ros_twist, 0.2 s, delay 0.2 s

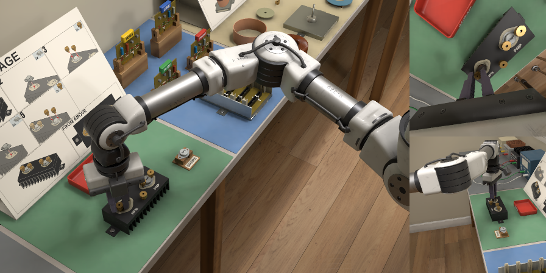R 702 324 62, 0 0 -100, -43 -90 0, 15. Base. Camera 78 721 984, 49 -51 -71, -72 -70 1

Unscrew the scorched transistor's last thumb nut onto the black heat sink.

twist: {linear: {x: -0.003, y: 0.003, z: 0.000}, angular: {x: 0.00, y: 0.00, z: 2.12}}
gripper: {position: 0.000}
cmd_vel: {linear: {x: 0.000, y: 0.000}, angular: {z: 0.00}}
